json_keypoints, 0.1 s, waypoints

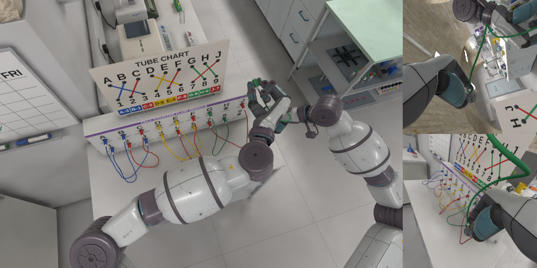R 764 -310 1156, -6 29 -96, 79 60 13, 0, tips 21 43 153, 24 72 156, 9 56 79. L 803 -239 1434, 99 7 -7, -8 98 -16, 0, tips 21 -42 153, 24 -70 155, 9 -55 78. Base. Camera 427 47 2002, 42 -13 -90, -29 -96 0
{"right": {"points": [771.5, -344.4, 1270.3, 756.1, -316.0, 1154.3, 771.9, -304.1, 1156.9], "thumb": [20.8, 43.5, 153.2], "index": [24.0, 72.2, 155.7], "middle": [8.8, 55.6, 79.2]}, "left": {"points": [683.8, -248.2, 1442.2, 802.3, -229.4, 1432.4, 804.0, -249.2, 1435.7], "thumb": [21.4, -42.2, 152.7], "index": [24.3, -70.1, 154.8], "middle": [8.7, -55.4, 78.2]}, "base": [0.0, 0.0, 0.000]}

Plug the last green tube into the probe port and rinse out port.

{"right": {"points": [791.3, -326.0, 1217.6, 751.9, -282.8, 1112.3, 768.7, -271.9, 1112.4], "thumb": [22.0, 51.2, 151.1], "index": [25.1, 64.1, 153.2], "middle": [8.8, 55.6, 78.0]}, "left": {"points": [691.2, -267.3, 1459.9, 809.8, -255.8, 1477.3, 809.9, -275.9, 1478.6], "thumb": [22.5, -54.7, 148.9], "index": [26.3, -56.7, 150.0], "middle": [8.7, -55.4, 78.1]}, "base": [0.2, 0.0, 0.000]}
